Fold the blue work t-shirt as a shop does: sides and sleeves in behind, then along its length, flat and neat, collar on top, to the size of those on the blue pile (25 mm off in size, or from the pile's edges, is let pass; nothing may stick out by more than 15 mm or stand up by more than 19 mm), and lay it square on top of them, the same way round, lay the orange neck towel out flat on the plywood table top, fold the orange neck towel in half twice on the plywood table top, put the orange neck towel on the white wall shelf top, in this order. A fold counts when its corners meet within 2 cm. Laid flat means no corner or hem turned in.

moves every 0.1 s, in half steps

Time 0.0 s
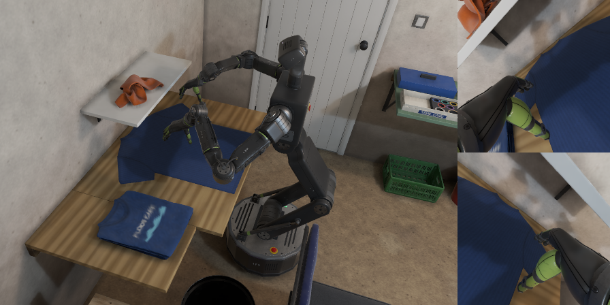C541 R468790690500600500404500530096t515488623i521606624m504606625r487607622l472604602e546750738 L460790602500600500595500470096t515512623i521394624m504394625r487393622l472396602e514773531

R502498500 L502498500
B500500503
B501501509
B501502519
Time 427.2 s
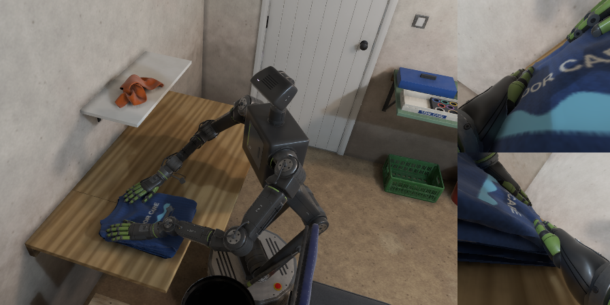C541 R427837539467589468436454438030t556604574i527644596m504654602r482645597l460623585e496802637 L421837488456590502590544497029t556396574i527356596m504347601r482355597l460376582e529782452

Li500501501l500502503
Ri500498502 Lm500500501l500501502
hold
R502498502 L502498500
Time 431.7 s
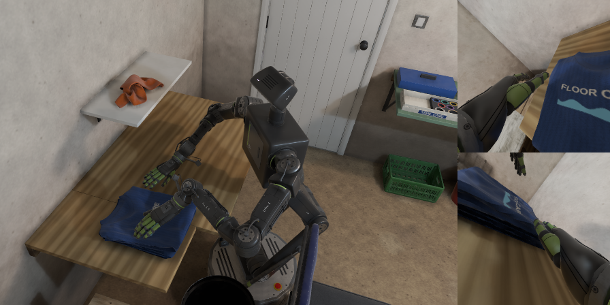C541 R444830558470588464444453432030t555604574i527643597m504654602r482645597l460623585e506791661 L452802478483598490585520550048t577434599i523375614m505366617r484364607l462379587e534763439

Lt441591532i497522513m499531512r504525516l510516514
Lt443563515i498514507m500518505r503517509l508512510
Lt466534500m500508501r501515506l504507505
Ll502502502
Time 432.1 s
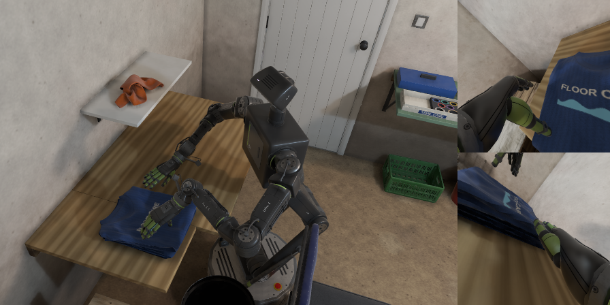C541 R444830558470588464444453432030t555604574i527643597m504654602r482645597l460623585e506791661 L452802478483598490585520549096t520511624i521394624m504392625r487389620l471396602e534763439

Lt495494500i500506502m500508500r500512502l501505503
L504498496500498500500t495489501i500512501m500513500r500514501l501509505
L507498495502494498500t496487501i500511501m500512500r500512500l501507504
L511498493504492496500t498488500i500511500m500512500r500512500l501507503
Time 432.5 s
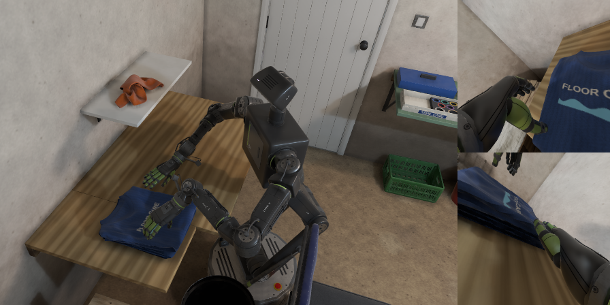C541 R444830558470588464444453432030t555604574i527643597m504654602r482645597l460623585e506791661 L453802477484598490583519552078t515499625i521406626m504405625r487405622l472404606e534763438

L513498491505490494500t499489500i500510500m500512500r500511500l501509503
L513500487507486493500t500490500i500511500m500512500r500512500l500512502e500490496
L514500485507484493500t500490500i500510500m500512500r500512500l499512500e500490496
L516500484507482491500t500491500i500510500m500505500r500510500l499508499
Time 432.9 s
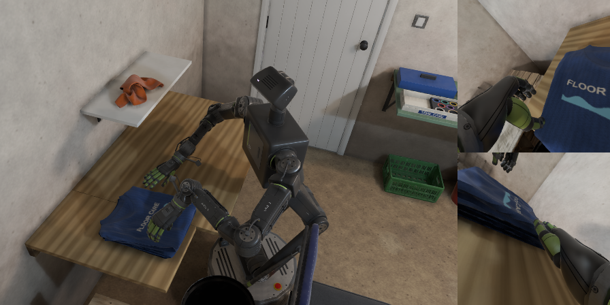C541 R444830558470588464444453432030t555604574i527643597m504654602r482645597l460623585e506791661 L456802474490599494578512561052t515487625i521419626m504420626r487420622l473420609e535762438

L518500486509482489500t500498500i500505500m500505500r500505500l500502499
L518502486511480489500t500498500i500504500m500504500r500503500l500501500
L518504486509480489500t500499500i500502500m500501500
L517506488509480489500t501486498i500508499m500503499
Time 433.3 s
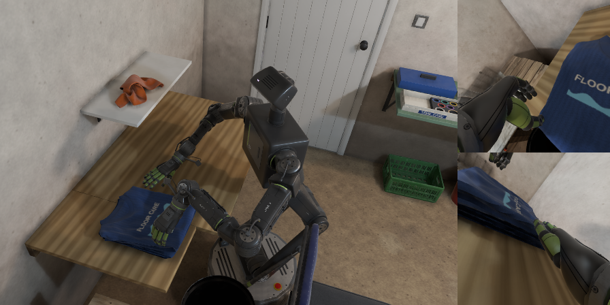C541 R444830558470588464444453432030t555604574i527643597m504654602r482645597l460623585e506791661 L459803471499600500569500573044t515483625i521424626m504423625r487424622l472422609e535762438

L515506492509480489500t500495499i500504499
L515506494509482491500t500501500i500499500m500501500
L513506495509486493500
L513508493507488495500
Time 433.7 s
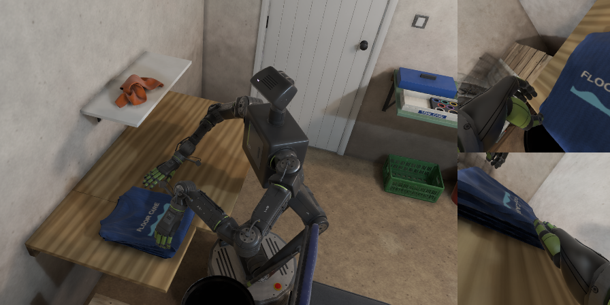C541 R444830558470588464444453432030t555604574i527643597m504654602r482645597l460623585e506791661 L462805470505600508559491580041t515481624i521425625m504425625r487424622l472422609e534763438

L515512496506488497500
L515516496506490497500
L510516497506490497500
L506516499506490497500
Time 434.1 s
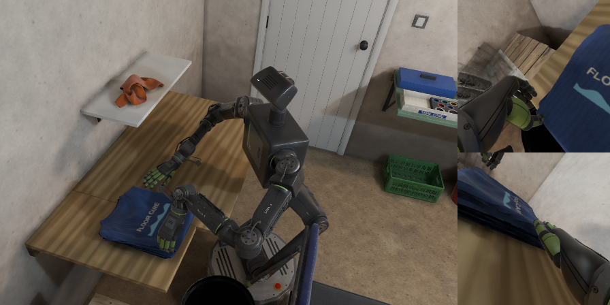C541 R444830558470588464444453432030t555604574i527643597m504654602r482645597l460623585e506791661 L464809469507599513552486584042t515482624i521425626m504425625r487424622l472422609e536764438

L506518499504492496500
L504518500502496496500
L502516500
L502518500
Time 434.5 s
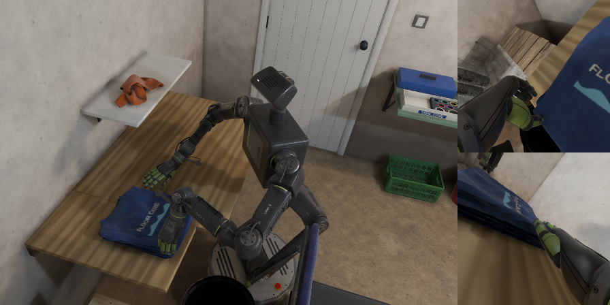C541 R444830558470588464444453432030t555604574i527643597m504654602r482645597l460623585e506791661 L465813469509599515549483585042t515482624i521425626m504425625r487424622l472422609e536766439

L502518500
L502518502
L502516500
L502512500
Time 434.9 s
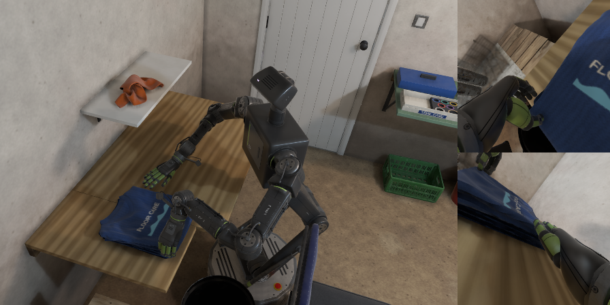C541 R444830558470588464444453432030t555604574i527643597m504654602r482645597l460623585e506791661 L465817469509599515549483585042t515482624i521425626m504425625r487424622l472422609e536768439

L502510500
L502510500
L502506500
L502502500
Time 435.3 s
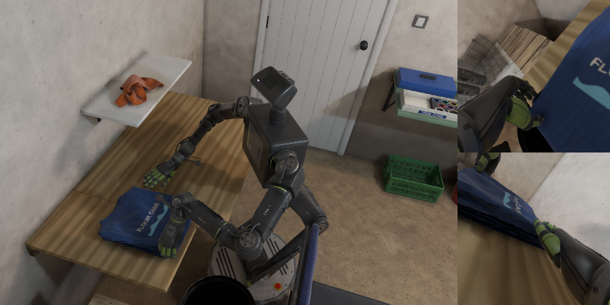C541 R444830558470588464444453432030t555604574i527643597m504654602r482645597l460623585e506791661 L465819469509599515549483585042t515482624i521425626m504425625r487424622l472422609e536769439

hold
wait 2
L504498502t500495500i500505500m500505500r500505500l500505500
L504498504
L506498505t500495500i500506500m500505500r500505500l500505500
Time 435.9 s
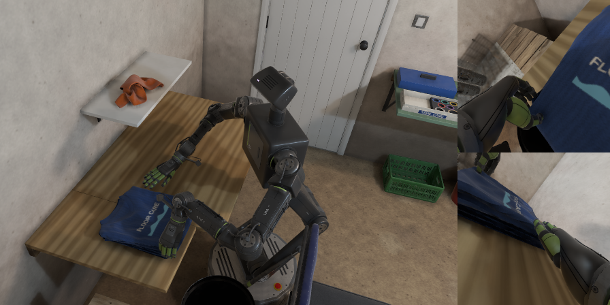C541 R444830558470588464444453432030t555604574i527643597m504654602r482645597l460623585e506791661 L465820470509599515549483585035t515479624i521428626m504428625r487428622l472426609e536770440

L506498505t500496500i500506500m500505500r500505500l500505500
L504498504t500496500i500506500m500505500r500505500l500505500
L504498504t500496500i500506500m500505500r500505500l500505500e498492498
L504500504t500495500i500506500m500505500r500506500l500505500e498496500
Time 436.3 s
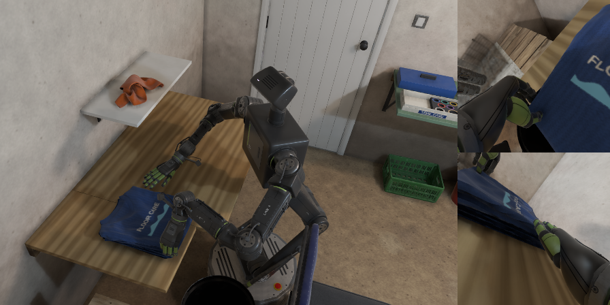C541 R444830558470588464444453432030t555604574i527643597m504654602r482645597l460623585e506791661 L466820471509599515550483585024t515474625i521435626m504434625r487434622l472431609e536769439

L504498504t500495500i500506500m500505500r500506500l500505500
L505500507t500495500i500506500m500505500r500506500l500505500
L505498507t500495500i500507500m500505500r500506500l500505500
Lt500495500i500507500m500505500r500506500l501505500
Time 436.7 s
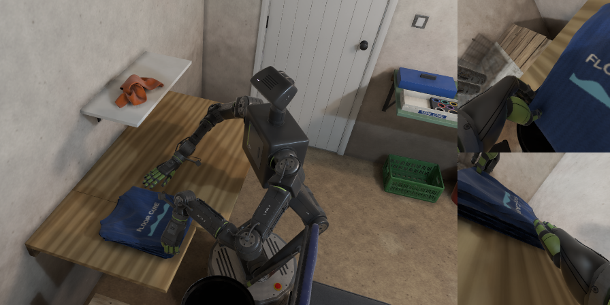C541 R444830558470588464444453432030t555604574i527643597m504654602r482645597l460623585e506791661 L466820472508599515549483585013t515469625i521442626m504440626r487441622l472438609e536769440

L504498504t500494500i500507500m500506500r500506500l501505500
L505500507t500494500i500508499m500506500r500506500l500505500
L505500507t500493500i500508498m500506500r500506500l500505500
Lt500492499m500506499r500506500l500505500
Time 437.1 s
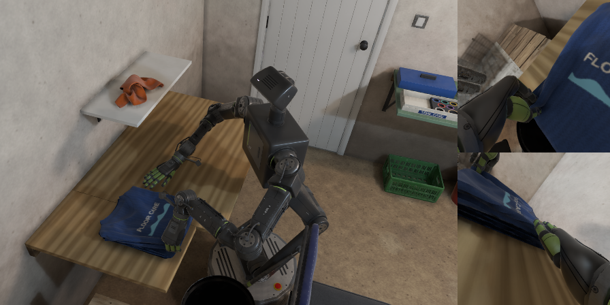C541 R444830558470588464444453432030t555604574i527643597m504654602r482645597l460623585e506791661 L467820473509599515549483585003t515466626i521449626m504446626r487448622l472444609e536770440

Lt500496498i500503499m500506499r500505499l500505500
Lt500493498m500502499l500506500
Lt502476492i498512496m501505497
Lt504460482i497520491m501509495
